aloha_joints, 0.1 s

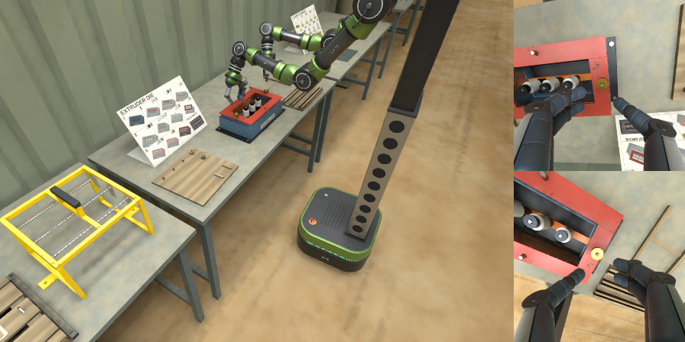R joints -10 32 67 35 -109 80, 622 -76 1062, 3 -7 -100, 49 -87 8, 40, tips 0 -29 145, 12 28 146, -12 28 146. L joints -5 27 75 -35 -93 -106, 642 227 1061, -2 -8 -100, 27 96 -8, 40, tips 0 29 146, 12 -27 147, -12 -28 146. Torso joints 833. Base. Camera -101 1384 1846, 34 -64 -68, -88 -48 1
[-0.082, 0.466, 1.315, -0.605, -1.629, -1.842, 0.32, 0.000, 0.029, 0.146, 0.012, -0.027, 0.147, -0.012, -0.028, 0.146, -0.174, 0.560, 1.162, 0.613, -1.896, 1.389, 0.32, 0.000, -0.029, 0.145, 0.012, 0.028, 0.146, -0.012, 0.028, 0.146, 0.833, 0.000, 0.000, 0.000]

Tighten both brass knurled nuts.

[-0.081, 0.467, 1.281, -0.604, -1.602, -1.824, 0.31, 0.000, 0.028, 0.146, 0.012, -0.027, 0.146, -0.012, -0.028, 0.146, -0.174, 0.561, 1.129, 0.607, -1.870, 1.370, 0.31, 0.000, -0.029, 0.145, 0.012, 0.028, 0.146, -0.012, 0.028, 0.147, 0.833, 0.000, 0.000, 0.000]
